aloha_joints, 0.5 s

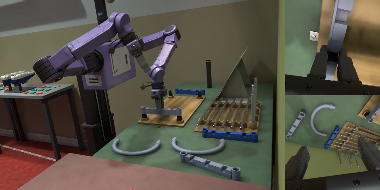R joints 107 82 103 125 -39 -110 48, 425 -278 369, 32 22 -92, -56 83 1, 94. L joints 107 12 57 115 -67 -67 115, 346 -2 75, 0 0 -100, 1 100 0, 23. Torso joints 829. Base. Camera 909 -1212 543, -46 84 -27, 89 45 -12
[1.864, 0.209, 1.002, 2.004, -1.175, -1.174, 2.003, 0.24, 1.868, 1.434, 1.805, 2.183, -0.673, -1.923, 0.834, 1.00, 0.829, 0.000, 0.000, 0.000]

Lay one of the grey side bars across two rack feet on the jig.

[1.836, 0.211, 0.997, 1.991, -1.197, -1.166, 2.007, 0.01, 1.868, 1.430, 1.805, 2.176, -0.671, -1.926, 0.833, 1.00, 0.828, 0.000, 0.000, 0.001]
